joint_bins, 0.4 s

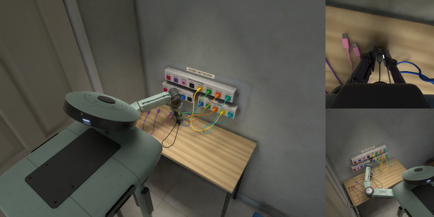R joints -61 89 86 93 -80 -84 -41, 808 148 43, 22 3 -97, 15 -99 0, 22. Torso joints 584. Base. Camera -167 -499 1123, 59 48 -65, 59 -81 -6

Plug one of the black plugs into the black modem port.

126 123 134 127 134 133 124 47 132 128 128 128
